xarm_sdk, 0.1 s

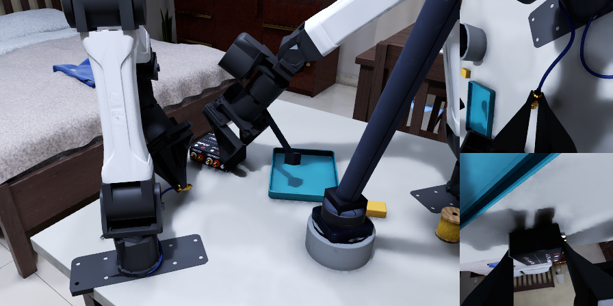R 283 82 36, 48 40 -78, -64 77 0, 70. L 179 217 46, -51 -43 -75, 36 68 -64, 10. Camera -409 287 442, 84 -23 -50, -28 -96 -1
right.set_servo_cartesian([282.6, 82.3, 35.6, 180.0, 39.0, -140.4])
right.set_gripper_position(790)
left.set_servo_cartesian([179.4, 217.0, 46.1, -139.4, -10.9, 142.7])
left.set_gripper_position(119)

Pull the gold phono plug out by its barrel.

right.set_servo_cartesian([282.3, 82.2, 35.5, 180.0, 39.0, -140.3])
right.set_gripper_position(674)
left.set_gripper_position(5)
